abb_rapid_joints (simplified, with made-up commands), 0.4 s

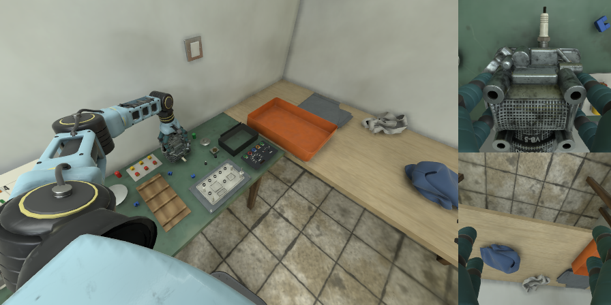R joints -13 91 32 128 90 -88 -51, 420 -338 1138, 34 0 -94, 0 100 0, 112, tips 19 -66 131, 19 66 131, -19 66 131, -19 -66 131. L joints 58 66 -71 56 85 -74 -26, 475 563 881, 0 0 -100, -97 25 0, 81, tips 19 48 133, 19 -49 133, -19 -44 131, -19 43 131. Torso joints 763. Base. Head 31 49. Camera 122 44 1460, 56 34 -75, 52 -85 0
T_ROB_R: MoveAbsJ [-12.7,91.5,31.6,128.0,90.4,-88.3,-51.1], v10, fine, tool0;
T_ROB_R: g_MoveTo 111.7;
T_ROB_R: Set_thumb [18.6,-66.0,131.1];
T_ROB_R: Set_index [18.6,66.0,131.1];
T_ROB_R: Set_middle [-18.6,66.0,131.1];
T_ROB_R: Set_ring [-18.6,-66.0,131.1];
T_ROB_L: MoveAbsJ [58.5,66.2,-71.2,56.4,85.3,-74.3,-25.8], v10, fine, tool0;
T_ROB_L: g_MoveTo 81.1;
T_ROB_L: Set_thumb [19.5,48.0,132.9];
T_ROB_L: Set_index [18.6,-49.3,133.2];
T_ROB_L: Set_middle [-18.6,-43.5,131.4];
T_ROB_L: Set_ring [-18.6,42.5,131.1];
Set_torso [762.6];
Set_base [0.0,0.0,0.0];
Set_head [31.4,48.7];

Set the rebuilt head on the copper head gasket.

T_ROB_R: MoveAbsJ [-12.6,90.6,31.6,128.2,90.0,-88.8,-51.3], v10, fine, tool0;
T_ROB_R: Set_thumb [18.6,-65.8,131.2];
T_ROB_R: Set_index [18.6,65.7,131.2];
T_ROB_R: Set_middle [-18.6,65.7,131.2];
T_ROB_R: Set_ring [-18.6,-65.7,131.2];
T_ROB_L: MoveAbsJ [59.2,67.5,-71.1,59.0,84.5,-75.3,-24.5], v30, fine, tool0;
T_ROB_L: g_MoveTo 66.3;
T_ROB_L: Set_thumb [18.7,10.5,127.8];
T_ROB_L: Set_index [18.6,11.6,116.3];
T_ROB_L: Set_middle [-18.6,15.4,107.4];
T_ROB_L: Set_ring [-18.6,-17.2,104.2];
Set_base [0.0,0.1,0.0];
